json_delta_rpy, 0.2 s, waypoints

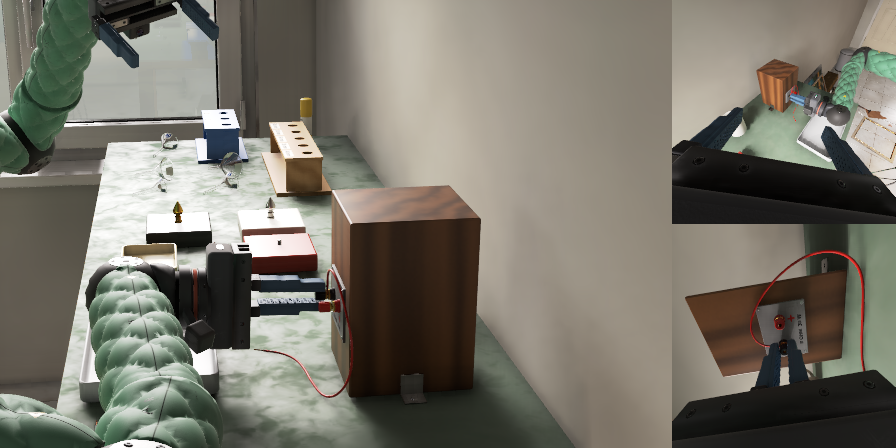R 708 -52 91, 100 0 -5, -5 -8 -100, 11. L 565 235 336, 50 -74 -46, -86 -46 -21, 110. Base. Camera 549 -1154 537, 16 94 -31, 99 -16 0

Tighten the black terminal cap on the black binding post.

{"right": {"position": {"x": -1.0, "y": 0.2, "z": -0.3}, "rotation": {"roll": 17.8, "pitch": 0.5, "yaw": -0.9}, "grip": 0.00}, "left": {"position": {"x": 0.0, "y": 0.1, "z": -0.2}, "rotation": {"roll": -0.1, "pitch": 0.0, "yaw": 0.0}}, "base": {"forward": 0.1, "left": 0.0, "turn_left": 0.0}}
